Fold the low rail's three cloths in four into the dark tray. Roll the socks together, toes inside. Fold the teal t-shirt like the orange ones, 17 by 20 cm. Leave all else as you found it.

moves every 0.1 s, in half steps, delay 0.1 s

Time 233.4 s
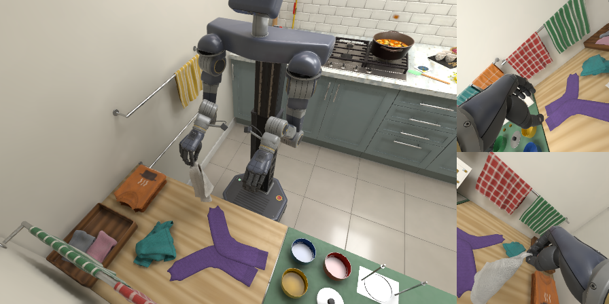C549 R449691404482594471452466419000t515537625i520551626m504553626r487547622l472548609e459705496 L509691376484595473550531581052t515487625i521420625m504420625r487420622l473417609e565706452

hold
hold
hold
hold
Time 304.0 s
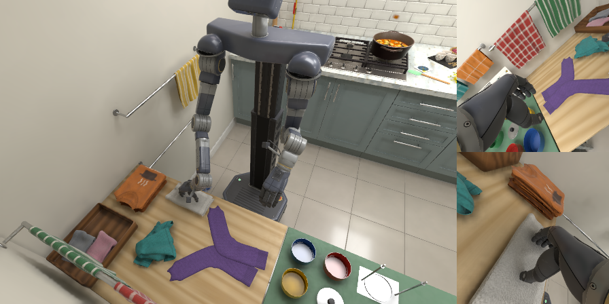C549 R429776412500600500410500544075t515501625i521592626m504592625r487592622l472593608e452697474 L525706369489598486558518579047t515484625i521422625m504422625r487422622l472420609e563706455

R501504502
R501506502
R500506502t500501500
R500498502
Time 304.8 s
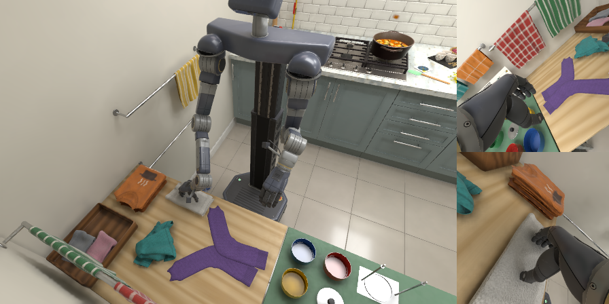C549 R429776412500600500410500544075t515502625i521592625m504592625r487592622l472593608e452697474 L525706369489598486558518579047t515484625i521422625m504422625r487422622l472420609e563706455

hold
Rt500505499i500492500m500495500r500495500l500490502
R501502502t500504500i500492501
Rt500505500i500492501m500495500r500495500l500492501
R501502502t500506500i500494500m500495500r500495500l500495500
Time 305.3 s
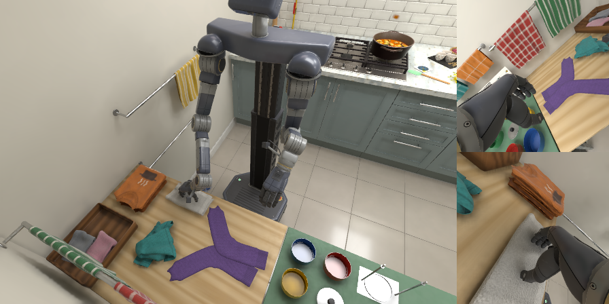C549 R429776412500600500410500544068t515505624i521587625m504589625r488588622l472585609e452697474 L525706369489598486558518579047t515484625i521422625m504422625r487422622l472420609e563706455

Rm500495500r500495500l500496500
R501504502t500505500i500495500m500495500r500495500l500496500
Rt500506500i500495500m500495500r500495500l500496500
Ri500495500m500495500r500495500l500496500
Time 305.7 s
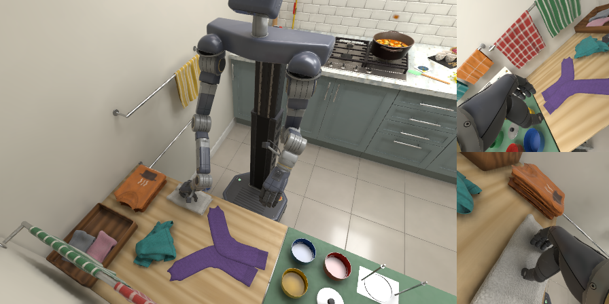C549 R429777412500600500410500544058t515509624i521582625m504584625r488583622l472579609e452697474 L525706369489598486558518579047t515484625i521422625m504422625r487422622l472420609e563706455

Rt500505500i500495500m500495500r500495500l500496500
Rt500505500i500495500m499496500r500495500l500496500
Rt500505500i500495500m499496500r500495500l500495500
Rt500505500i500495500m500496500r500495500l500495500
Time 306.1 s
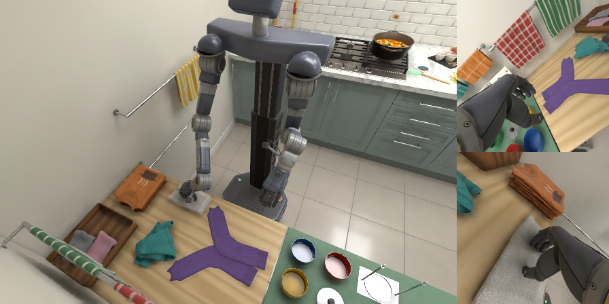C549 R429777412500600500410500544049t515513624i521577625m504578625r488576622l472574609e452697474 L525706369489598486558518579047t515484625i521422625m504422625r487422622l472420609e563706455

R501502502t500505500i500495500m500496500r500495500l500495500
Rt500505500i500495500m500496501r500495500l500495500
Rt500505500i500495500m500496501r500495500l501494500
Rt500505500i500495500m500496500r500495500l501494500
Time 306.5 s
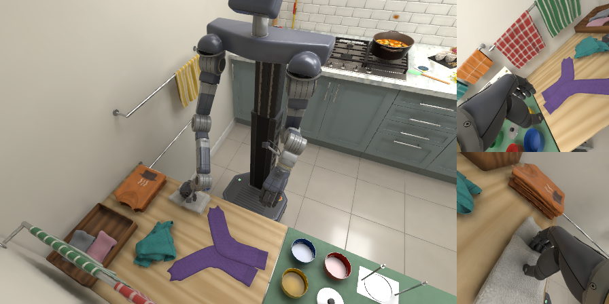C549 R429777412500600499410500544040t515518624i521572625m504573625r488570622l472568609e452697474 L525706369489598486558518579047t515484625i521422625m504422625r487422622l472420609e563706455

Rt500505500i500495500m500495500r500495500l500494500
Rt500505500i500495500m500495500r500495500l500495500
Rt500506500i500494500m500496500r500495500l500494500
Rt500506500i500494500m500495500r500495500l500494500
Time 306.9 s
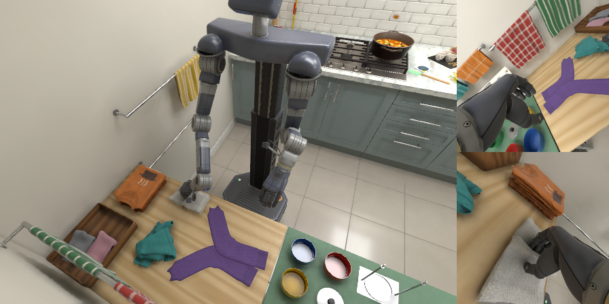C549 R429777412500600499410500544030t515522624i521567626m504568625r488564622l472560609e452697474 L525706369489598486558518579047t515484625i521422625m504422625r487422622l472420609e563706455

Rt501506500i500494500r500494500l500494500
Rt501506500i500493500m500496501r500494500l500494500
Rt500507499i500493499m500496500r500494500l500494500
Rt500507499i499492499m500495500r500494500
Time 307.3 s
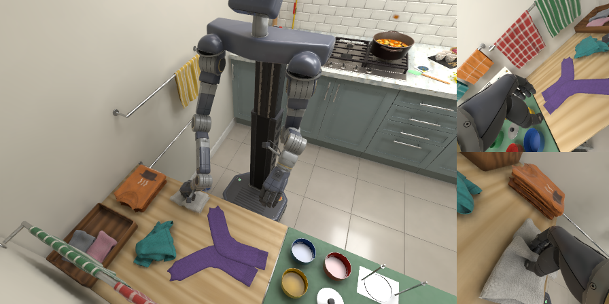C549 R429776412500600499410500544019t515527625i522561626m504563625r487557622l472553610e452697474 L525706369489598486558518579047t515484625i521422625m504422625r487422622l472420609e563706455

Rt500507499i499492499m500495500r500494499
Rt500502500m500495500r500494499
Ri500497499m500495500r500495499
R501504502m500494500
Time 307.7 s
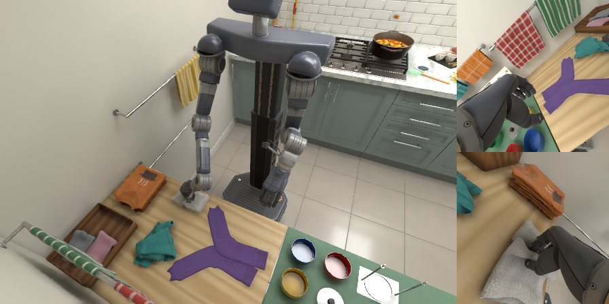C549 R429776412500600499410500544013t514529625i521556627m504558626r487551622l472549610e452697474 L525706369489598486558518579047t515484625i521422625m504422625r487422622l472420609e563706455

Rm500494499
Rm500493499
Rt501510498i500495499m500497499l500501500
R501502502t502519495i499491497m501496497
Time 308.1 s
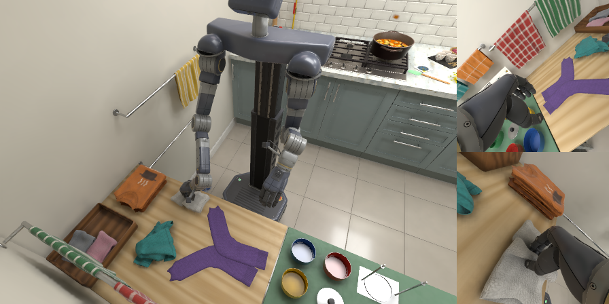C549 R429776412500600499410500544012t514528625i521555626m504554626r487548622l472548610e452697474 L525706369489598486558518579047t515484625i521422625m504422625r487422622l472420609e563706455

Rt503527492i499487495m501494496
Rt503527491i499486494m501492496
hold
hold
R501504502
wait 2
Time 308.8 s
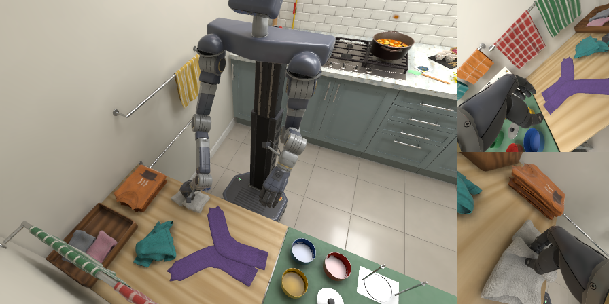C549 R429776412500600499410500544007t515532625i521554626m505554626r487549622l472549610e452697474 L525706369489598486558518579047t515484625i521422625m504422625r487422622l472420609e563706455

hold
R500502502
hold
hold
hold
R501504502
hold
hold
hold
R500502502
hold
R501504502
hold
hold
R501502502
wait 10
R500492502
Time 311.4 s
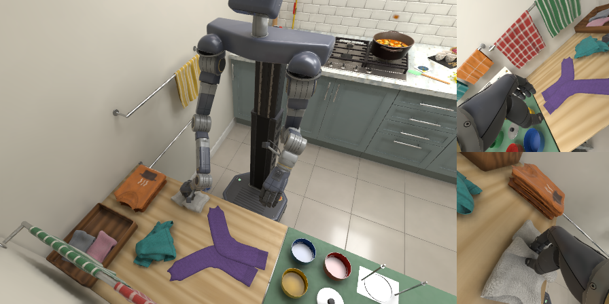C549 R429776412500600499410500544007t515532625i521554626m505554626r487549622l472549610e452697474 L525706369489598486558518579047t515484625i521422625m504422625r487422622l472420609e563706455

R500486502
R501482502
R501480502
R501480504
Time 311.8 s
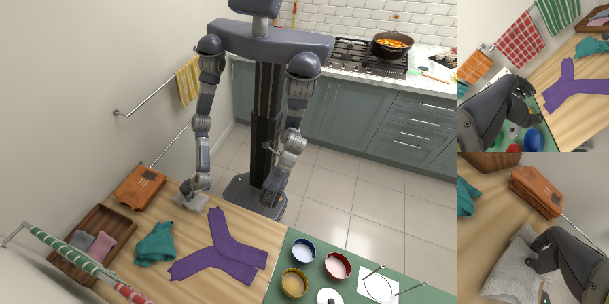C549 R429773412500600499410500544007t515532625i521554626m505555626r487549622l472549610e452697475 L525706369489598486558518579047t515484625i521422625m504422625r487422622l472420609e563706455

R501480504
R500480502
R500480502
R500480500
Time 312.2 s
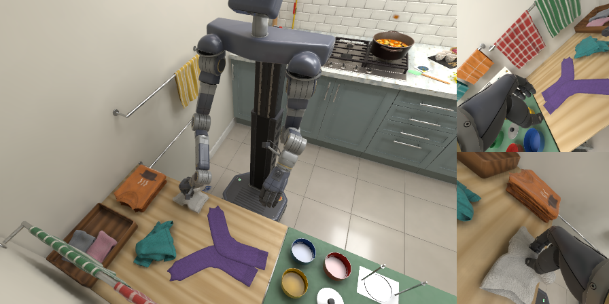C549 R429769413500600499410500544007t515532625i521554626m505555626r487549622l472549610e451698477 L525706369489598486558518579047t515484625i521422625m504422625r487422622l472420609e563706455

R500480500
R500478502
R501480502
R501488502
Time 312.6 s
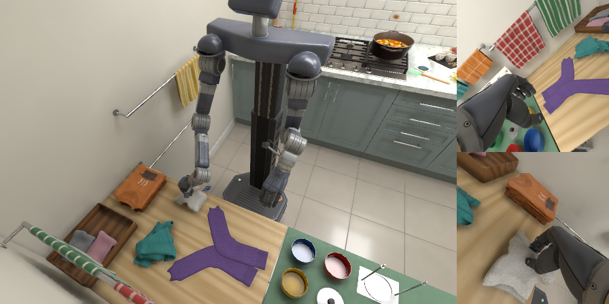C549 R429765412500600499410500544007t515533625i521554626m505555626r487549622l472549610e451698478 L525706369489598486558518579047t515484625i521422625m504422625r487422622l472420609e563706455

hold
hold
hold
R501484502
R500470502
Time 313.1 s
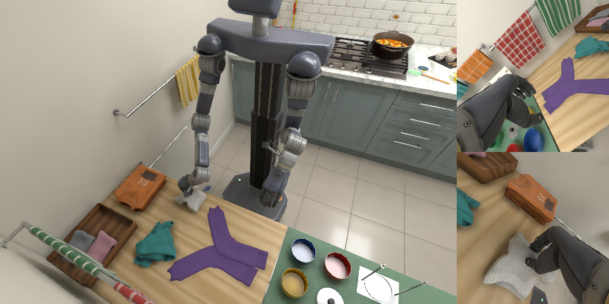C549 R429763413500600500410500544007t515533625i521554626m505555626r487549622l472549610e451698478 L525706369489598486558518579047t515484625i521422625m504422625r487422622l472420609e563706455

R500466502
R500464502
R500464502
R502466500
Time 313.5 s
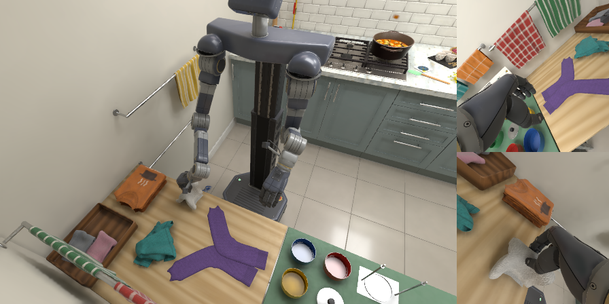C549 R429756412500600499410500544007t515533625i521554626m505555626r487549622l472549610e450699479 L525706369489598486558518579047t515484625i521422625m504422625r487422622l472420609e563706455

R502466500
R498464501501500502500
R488458507502502507500
R476454513506502510500e483492496
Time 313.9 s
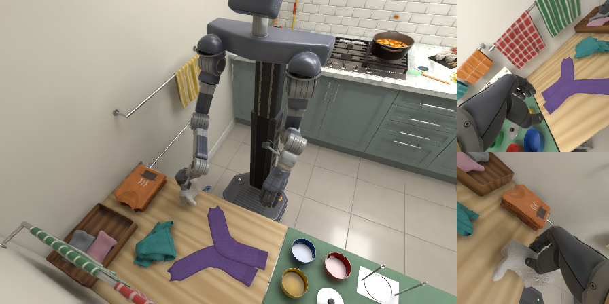C549 R428748413499600500410499544007t515533625i521554626m505555626r487549622l472549610e450698479 L525706369489598486558518579047t515484625i521422625m504422625r487422622l472420609e563706455

R470452513507502512500
R470452513507504512500
R472452513507504512500
R472450513507502514500e510500494
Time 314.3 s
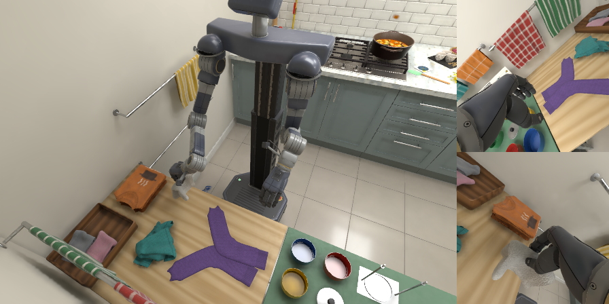C549 R421737415490599505412489546007t515533625i521554626m505555627r487549622l472549610e446697478 L525706369489598486558518579047t515484625i521422625m504422625r487422622l472420609e563706455

R472450513507504514500e541512492
R473452516507504512500e550514490
R471454515509504513500e540508488
R471454515509504515500e528502487
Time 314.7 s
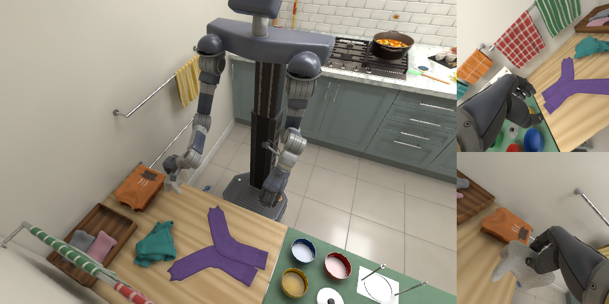C549 R414726418481598511415478547006t515533624i521554626m505555627r487549622l472549610e453698477 L525706369489598486558518579047t515484625i521422625m504422625r487422622l472420609e563706455

R470452513507502514500e519500488
R470452513507502514500e511498488
R472452513507504514500e505496487
R474456514505504512500e503494488
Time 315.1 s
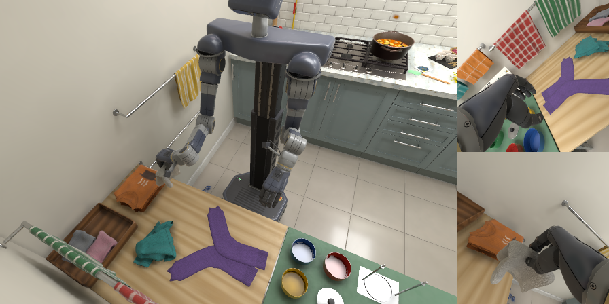C549 R407716421472594517419467548006t514534624i522554626m505555627r487549622l472549610e457699474 L525706369489598486558518579047t515484625i521422625m504422625r487422622l472420609e563706455

R483472510504502507500
hold
hold
hold
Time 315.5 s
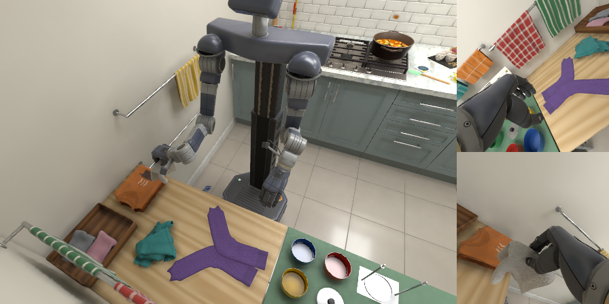C549 R404711423468593520421462548006t514534624i522555626m505555627r487549622l472549610e458698473 L525706369489598486558518579047t515484625i521422625m504422625r487422622l472420609e563706455

hold
hold
hold
R501500502
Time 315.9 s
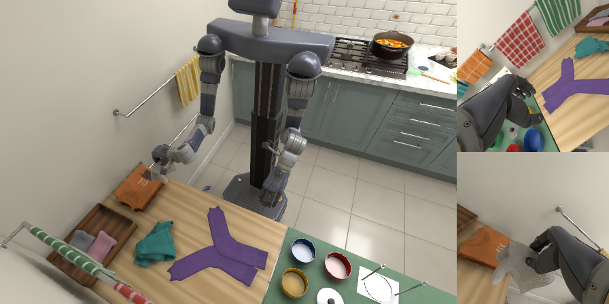C549 R404711423468593520421462548006t514534624i522555626m505555627r487549622l472549610e458698473 L525706369489598486558518579047t515484625i521422625m504422625r487422622l472420609e563706455

hold
hold
R501498502
hold
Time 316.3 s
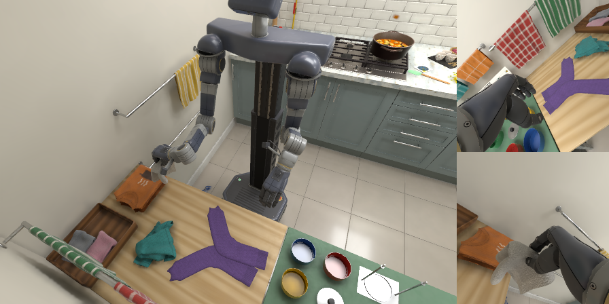C549 R404711423468593520421462548006t514534624i522555626m505555627r487549622l472549610e458698473 L525706369489598486558518579047t515484625i521422625m504422625r487422622l472420609e563706455

hold
hold
hold
hold
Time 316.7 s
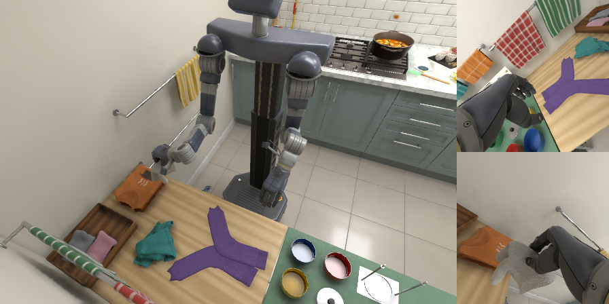C549 R404711423468593520421462548006t514534624i522555626m505555627r487549622l472549610e458698473 L525706369489598486558518579047t515484625i521422625m504422625r487422622l472420609e563706455

hold
B504499501
B512496502
B522493504
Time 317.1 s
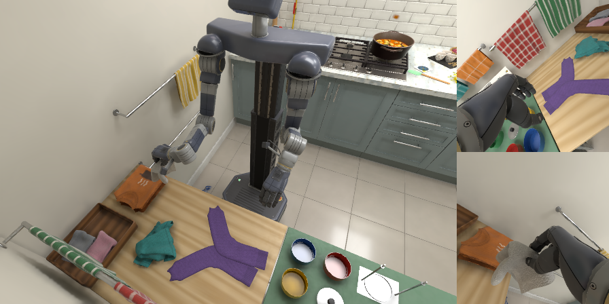C549 R404711422468593519421462548006t514534624i522555626m505555627r487549622l472549610e457698472 L525706369489598486558518579047t515484625i521422625m504422625r487422622l472420609e563706455

B530491506
B537489507
B544487508
B549486509
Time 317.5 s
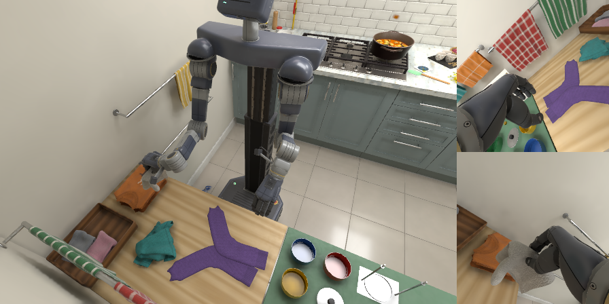C549 R394711409467593519420462546006t514534624i522555626m505555627r487549622l472549610e448698462 L516706358489598486557518581047t515484625i521422625m504422625r487422622l472420609e554706447

B552485510
B553485511
B554484511
B553484510
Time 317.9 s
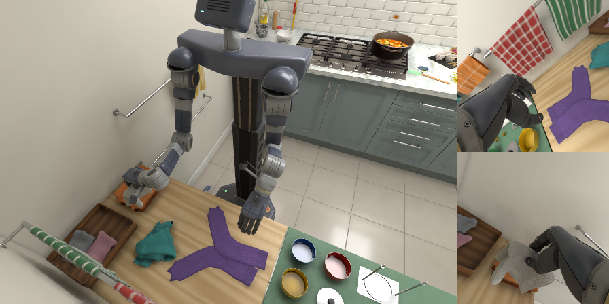C549 R378711388467593518418462543006t515534624i522555626m505555627r487549622l472549610e431698444 L502706341490598485554518582047t515484625i521422625m504422625r487422622l472420609e538706431

B550485509
B545487509
B539489508
B533491507
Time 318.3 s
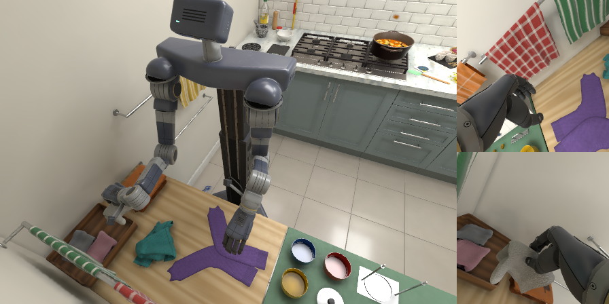C549 R364711369466593517417462541006t515534624i522555626m505555627r487549622l472549610e416698425 L489706325490598485552518584047t515484625i521422625m504422625r487422622l472420609e522706416

B525492505
B516495503
B507498501
hold
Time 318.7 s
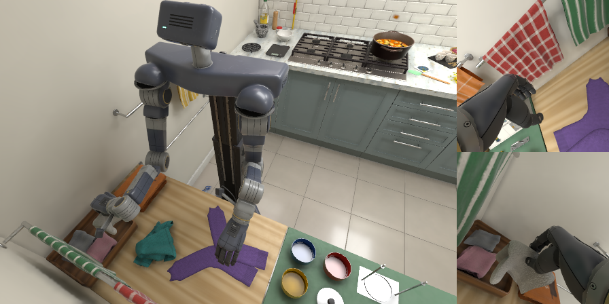C549 R359711360466593517416462540006t515534624i522555626m505555627r487549622l472549610e408698416 L484706318490598485550518585047t515484625i521422625m504422625r487422622l472420609e514706408

hold
hold
hold
hold
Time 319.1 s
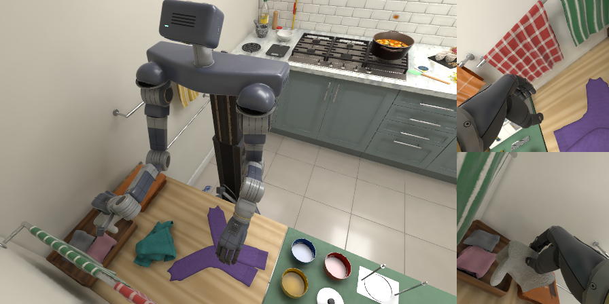C549 R360711361466593516417462540006t515534624i522555626m505555627r487549622l472549610e408698415 L485706319490598485550518585047t515484625i521422625m504422625r487422622l472420609e514706408

hold
hold
hold
hold
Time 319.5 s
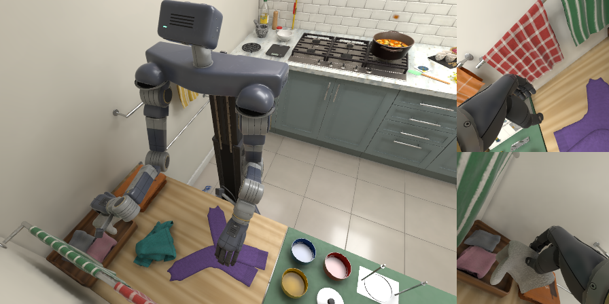C549 R359711360466593517416462540006t515534624i522555626m505555627r487549622l472549610e407698415 L484706318490598485550518584047t515484625i521422625m504422625r487422622l472420609e514706408

hold
hold
R500506500 L500506500e500506498
R500518502e499518498 L500518502e500520498
